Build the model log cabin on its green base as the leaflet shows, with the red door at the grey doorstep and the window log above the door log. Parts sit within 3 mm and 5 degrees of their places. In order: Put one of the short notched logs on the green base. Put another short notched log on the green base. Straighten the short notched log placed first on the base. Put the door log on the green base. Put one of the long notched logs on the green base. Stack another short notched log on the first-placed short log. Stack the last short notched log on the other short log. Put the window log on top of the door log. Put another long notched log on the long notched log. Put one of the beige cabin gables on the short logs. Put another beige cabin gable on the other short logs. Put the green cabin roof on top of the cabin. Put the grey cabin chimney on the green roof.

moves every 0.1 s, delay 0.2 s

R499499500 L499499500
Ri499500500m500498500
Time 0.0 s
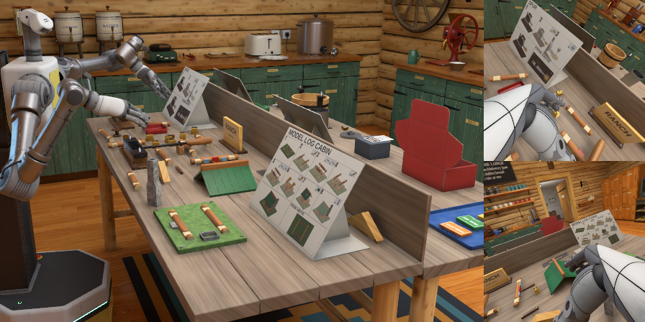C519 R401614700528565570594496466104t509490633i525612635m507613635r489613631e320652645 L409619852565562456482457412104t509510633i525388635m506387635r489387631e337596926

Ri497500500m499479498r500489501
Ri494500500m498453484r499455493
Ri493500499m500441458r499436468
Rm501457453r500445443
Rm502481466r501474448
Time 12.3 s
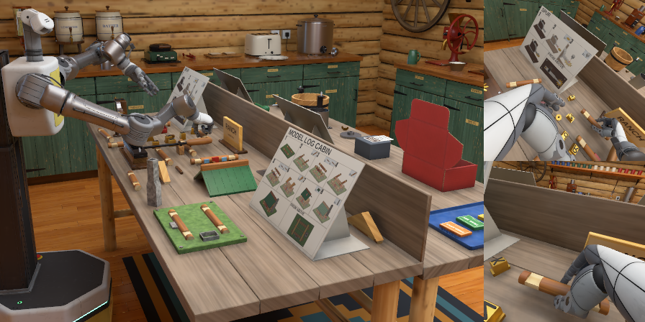C519 R452669856488590541592495539010t515532634i517568635m507547574r489544566e397636744 L393618863565562456482457412104t509510633i525388635m506387635r489387631e315588934

R502471452500508500500t501518495m500500497r500501497e506496461
R502482445500510500500t501518495m500500497e502502456
R503491441500511499500t501518495m500500497r500501498e498507454
R503495441500510499500t501518495m500501498e495508454
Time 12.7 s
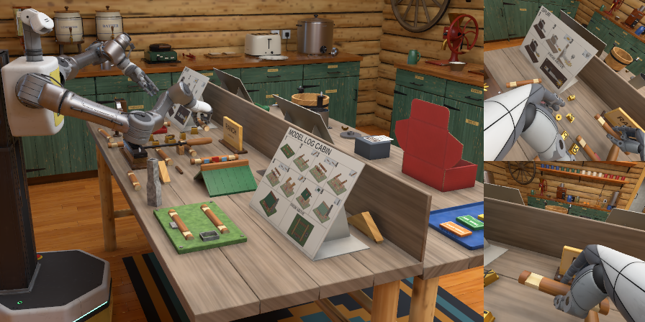C519 R453654841493590542595493529010t515532634i517568635m507548571r489545562e401630732 L393617863565562456482457412104t509510633i525388635m506387635r489387631e315588934

R503497440500510499500t501518495m500501498r500502499e493507455
R502497440500511499500t501518495e491505456
R502498441500511499500t501518495
R503498441500511500500t501518495
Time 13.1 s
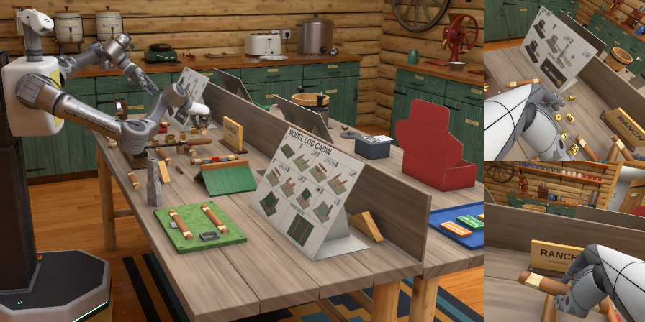C519 R454652817502590544599491515010t515532634i517568635m507548568r489546560e399634712 L393617863565562456482457412104t509510633i525388635m506387635r489387631e314588934

R503498440500510500500t501518495
R503497440499510499500t501518495e485499459
R503497440499511499500t501518495e484497460
R503497441499511499500t501518495e483496462
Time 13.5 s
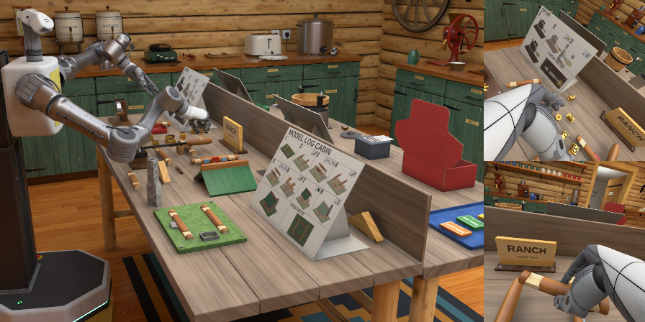C519 R456651796509590543599490501010t515532634i517568635m507548567r489547560e393636695 L393618863565562456482457412104t509510633i525388635m506387635r489387631e314588934

R502498441499511499500t502518495e481496462
R503497441500511499500t502518495e479495463
R503497440500511499500t502518495e478494465
R503497441499511499500t502518495e478493467
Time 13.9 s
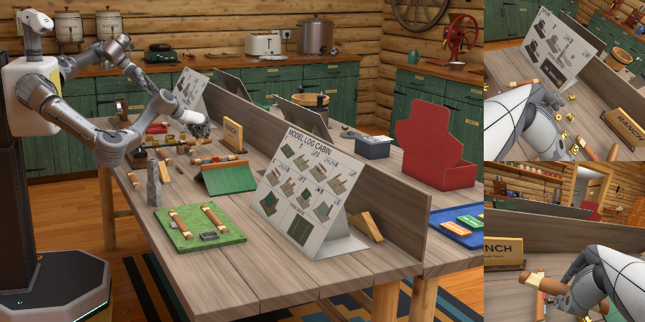C519 R458650769518590540598487484010t515532634i517568635m507548567r489547560e386634678 L393618863565562456482457412104t509510633i525388635m506387635r489387631e314588934

R502497442499511499500t502518495e478492469
R503497442499511499500t502518495e477491470
R503497442499511499500t502518495e476490471
R503497442499511499500t502518495e477489474
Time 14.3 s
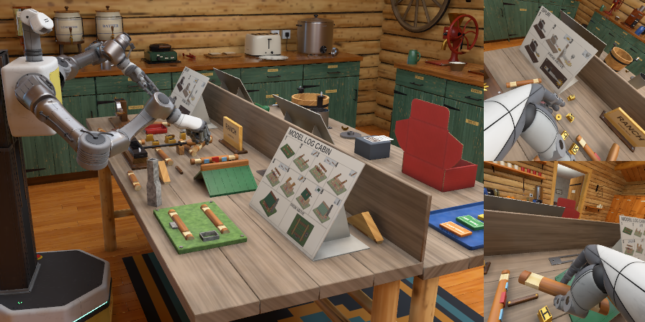C519 R460649745525589537594486469010t515532634i517568635m507548567r489547560e376632664 L393617863565562456482457412104t509510633i525388635m506387635r489387631e314588934

R502497443499511498500t502518495e476488475
R502497443499511498500t502518494
R502497443499511499500t502518494
R503497443499511499500t502518494
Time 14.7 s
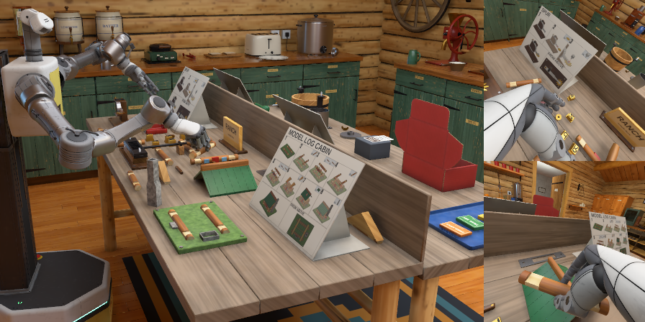C519 R461648721532589532588484455010t515532634i517568635m507548567r489547560e366627652 L393617862565562456482457412104t509510633i525388635m506387635r489387631e314588934

R503496443499511499500t502517495e480486483
R503496443499511499500t502517495e482484485
R503496443499511499500t502517495e483486487
R502497443498511499500t502517495e484488489
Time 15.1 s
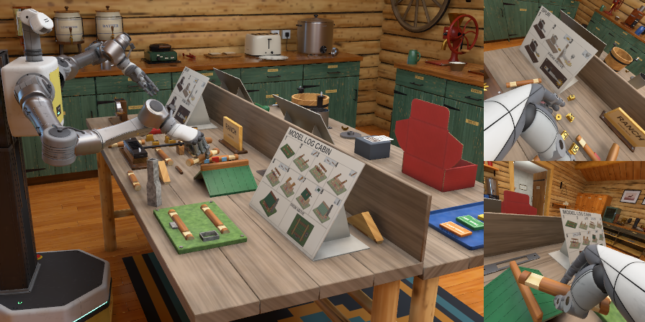C519 R463647698538589526580482443010t516532634i517568635m507548567r489547560e356621643 L393617862565562456482457412104t509510633i525388635m506387635r489387631e314588934

R502496443498511498500t502517495e486489491
R503496443498511498500t502517495e487490492
R503496443499511499500t502518495e490491494
R503496444499511499500t502518495e491492495
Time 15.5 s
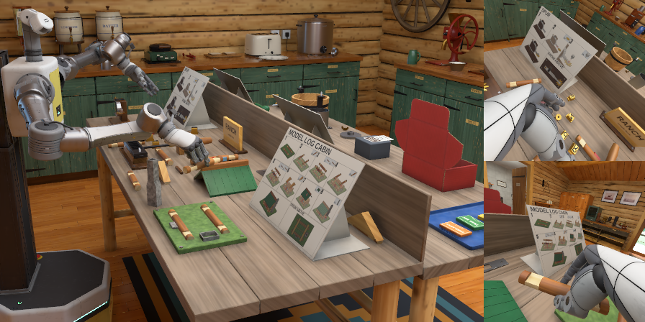C519 R465646674543589518570480432010t516532634i517568635m507548567r489547560e348615638 L393617862565562456482457412104t509510633i525388635m506387635r489387631e314588934

R503496444498512499500t502517495e495493497
R502497444498512499500t502518495i502483495
R502496444498511499500t502518494
R503496444498511499500t502518495
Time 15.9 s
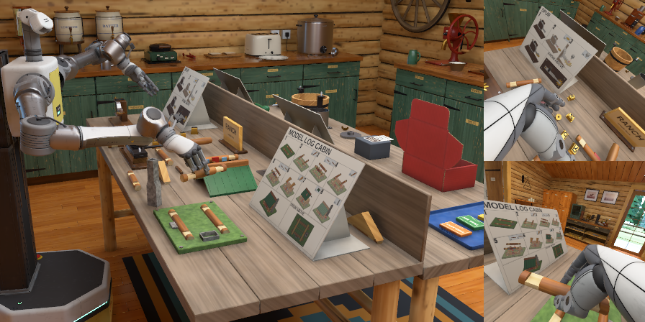C519 R467645650546588510558479422010t515532634i517568635m507548567r489547560e344611635 L393617862565562456482457412104t509510633i525388635m506387635r489387631e314588934

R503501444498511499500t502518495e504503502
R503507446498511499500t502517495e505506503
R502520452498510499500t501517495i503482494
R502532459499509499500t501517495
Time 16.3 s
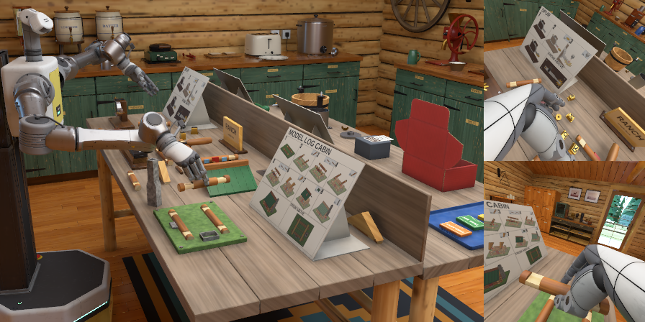C519 R469645626547588502546477414010t516533634i516569636m507548567r489547560e344610635 L393617862565562456482457412104t509510633i525388635m506387635r489387631e314588934

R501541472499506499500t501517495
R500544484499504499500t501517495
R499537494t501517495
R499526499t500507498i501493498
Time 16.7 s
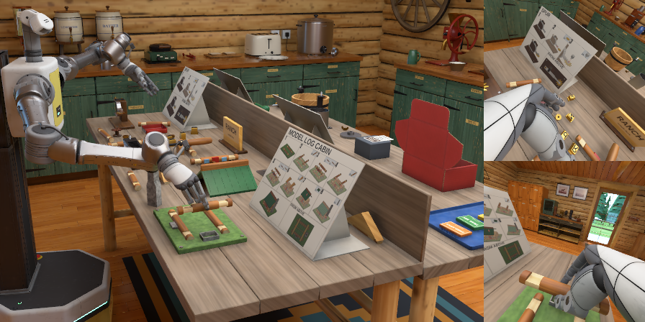C519 R470659610548588496537476410005t516535633i517565635m507548567r489547560e346618637 L393617862565562456482457412104t509510633i525388635m506387635r489387631e314588934

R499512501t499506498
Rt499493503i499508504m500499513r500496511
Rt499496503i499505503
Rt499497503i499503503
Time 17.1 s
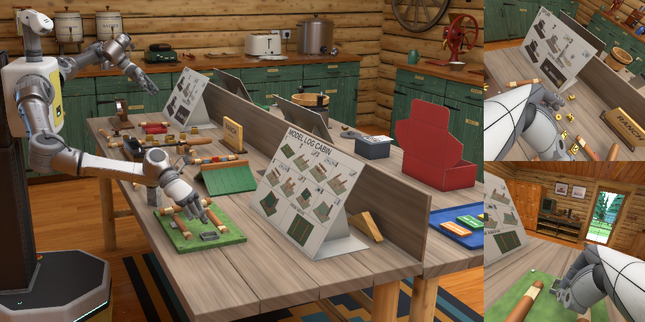C519 R470668609548588495536475410000t518543632i518556632m507548567r489547560e347625640 L393617862565562456482457412104t509510633i525388635m506387635r489387631e314588934

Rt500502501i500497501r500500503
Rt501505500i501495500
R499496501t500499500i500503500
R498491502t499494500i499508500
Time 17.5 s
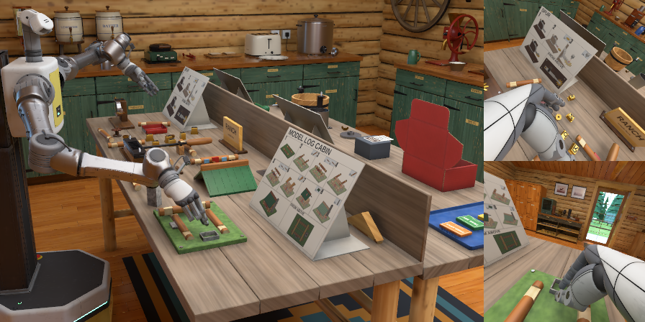C519 R470668609548588495536475410000t517540635i517560636m507547580r489543571e347626640 L393617862565562456482457412104t509510633i525388635m506387635r489387631e314588934

R495486506501500500500t498489500i498512500
R487486518504499500500t498488500i499512500
R479489529506498500500t498489500i499511500
R474491536508498500500
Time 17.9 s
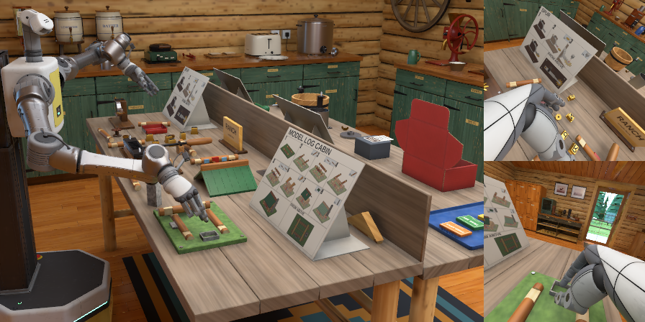C519 R469665611548588496536476410007t516534635i517567636m507547580r489543571e346624639 L393617862565562456482457412104t509510633i525388635m506387635r489387631e314588934

R472492540509497500500e476484488
R471492542510497500500e477483489
R472493541510497500500e479485491
R474497537509498500500e483491494
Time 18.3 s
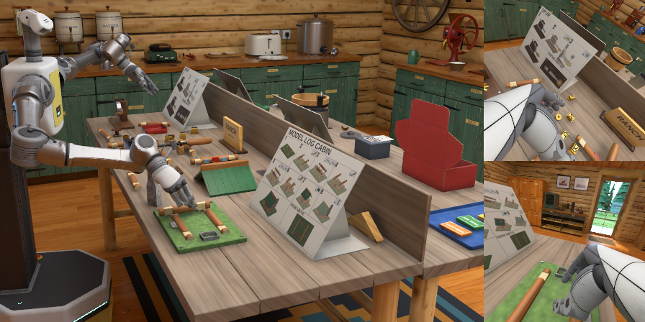C519 R458662626549587507538486409020t514526635i516576636m507548580r489543571e336619634 L393617862565562456482457412104t509510633i525388635m506387635r489387631e314588934

R479503530507498500500e487495496
R488509518505498501500e493503499
R495511507e499508501
R498507501e500506501
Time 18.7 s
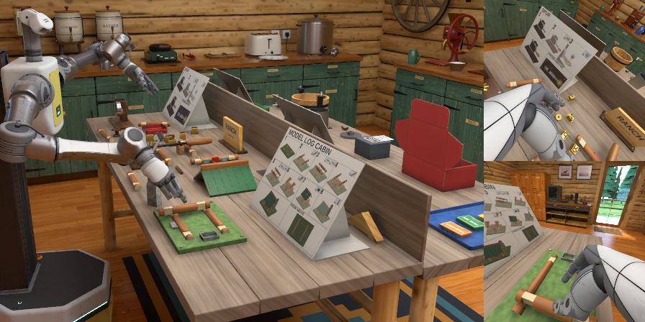C519 R449662640549585517541495409020t514525635i516576636m507548580r489543571e328615631 L392617862565562456482457412104t509510633i525388635m506387635r489387631e314588934

R498502500500500500500e502503501
Re501499500
R499499501
hold
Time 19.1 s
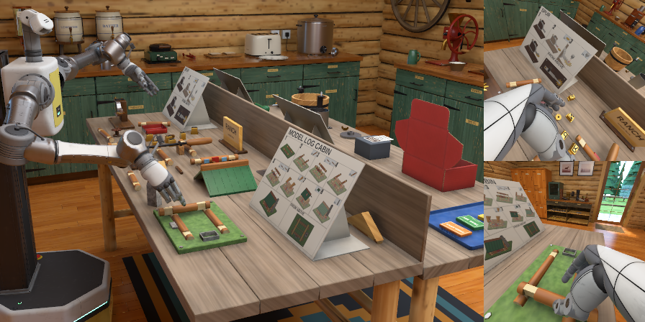C519 R449665641548585519541497409020t514525635i516576636m507548580r489543571e327617631 L393617862565562456482457412104t509510633i525388635m506387635r489387631e315588934

hold
R499499500502500501500
R500499500503499503500
R502498499506499504500
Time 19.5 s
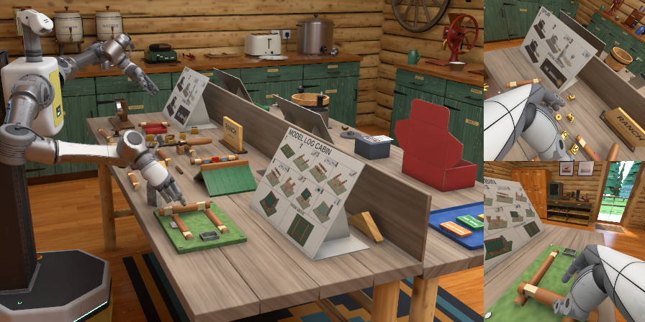C519 R449665641548585519541497409020t514525635i516576636m507548580r489543571e328616631 L393617862565562456482457412104t509510633i525388635m506387635r489387631e315588934

R504499499508498506500
R505499498511498508500
R505499497512498509500
R505499498513497509500
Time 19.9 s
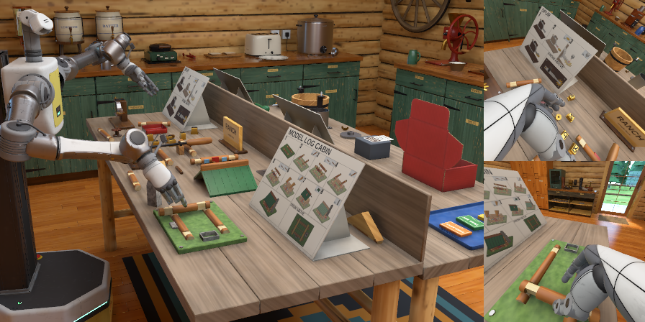C519 R450665641542586528543509410020t514525635i516576636m507548580r489543571e330614631 L393617862565562456482457412104t509510633i525388635m506387635r489387631e314588934

R505499498513497509500
R505500498512498508500
R503503500510498507500
R499510504506499504500
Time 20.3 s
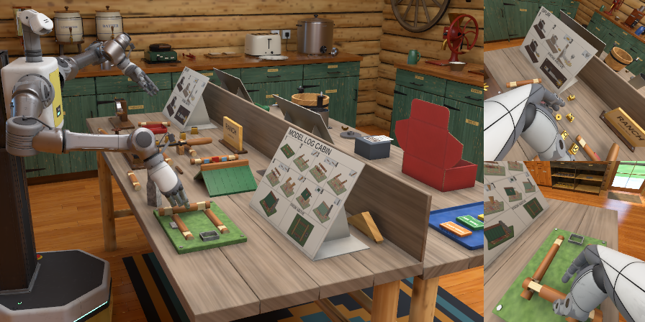C519 R452666640529584546543531415020t514525635i516576636m507548580r489543571e335610632 L393617862565562456482457412104t509510633i525388635m506387635r489387631e315588934

R497515507t501505500i500495500
R495515507500500500500t501507500i500492500
R496510505t501507500
R497505503t501506500i501492500
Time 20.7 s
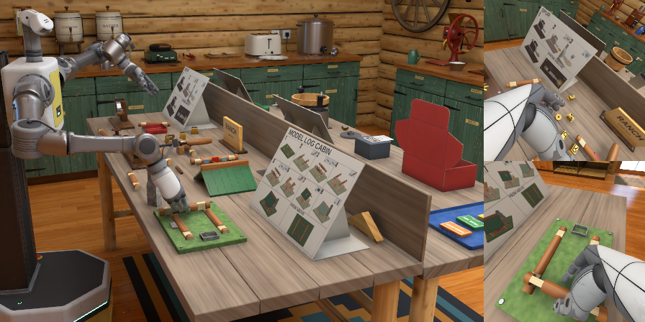C519 R452671642525582552543539419017t515527635i516574636m507547580r489543571e338613633 L393617862565562456482457412104t509510633i525388635m506387635r489387631e314588934

Rt500502499i501495499
R499499501t501508498i502489497m500500499r500500499
Rt501514495i502484494m500500496r500500497
Rt502519494i503481493
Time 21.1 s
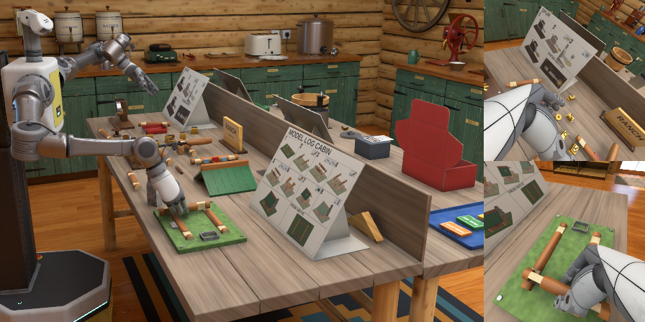C519 R452673643525582552543539419011t515531635i516569637m507547580r489543571e338614633 L393617862565562456482457412104t509510633i525388635m506387635r489387631e314588934

Rt502519494r500500497
Rt502519494i503483494m500500497r500500497
Rt502518495m500500497r500500497
R499498502t502518495m500500497r500500497
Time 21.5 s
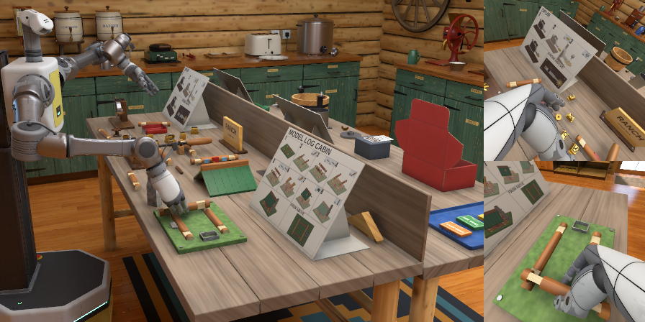C519 R452673643525582552543539419010t515531634i517567635m507548576r489543568e338614633 L393617862565562456482457412104t509510633i525388635m506387635r489387631e314588934

Rt502518495m500500497r500501497
Rt502519494m500500497r500501497
Rt502519494m500500497r500501497
Rt502519494m500500497r500501498
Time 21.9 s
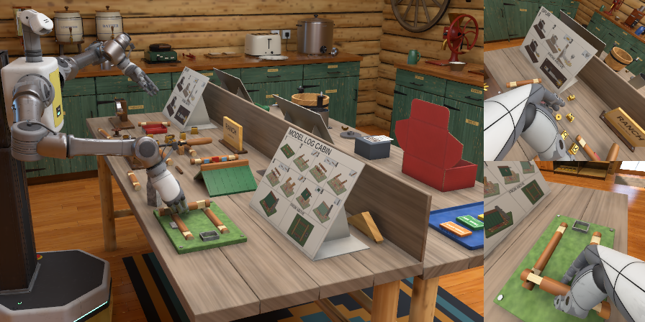C519 R452673643525582552543539419010t515532634i517567635m507548573r489543564e338614633 L393617862565562456482457412104t509510633i525388635m506387635r489387631e314588934

Rt502518495m500500497r500501498
R499494501t502518495m500501497r500501499
R499487501t502518495r500502499
R502480496497500499500t502519494
